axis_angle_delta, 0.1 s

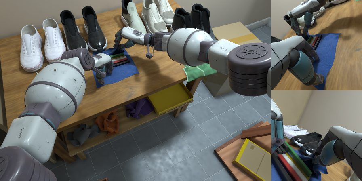R 1020 -24 816, 44 48 -76, 65 41 64, 0, tips 21 47 155, 30 62 155, 6 60 155. L 880 100 783, 2 -2 -100, -67 74 -3, 52, tips 22 -21 154, 30 -93 155, 6 -94 155. Base. Camera 310 221 1495, 50 -25 -83, -43 -90 1

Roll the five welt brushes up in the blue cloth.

right position: 0.0 0.0 0.0; thumb: 0.2 2.1 -0.7; index: -0.1 -0.9 -0.4; middle: 0.0 -0.4 -0.2
left position: 0.1 -0.3 1.1; rotation: 0.00 0.00 1.00 3.0; gripper: 5.1; thumb: 0.1 0.0 0.0; index: 0.0 0.0 0.0; middle: 0.0 0.0 0.0
base: 0.0 0.0 0.0
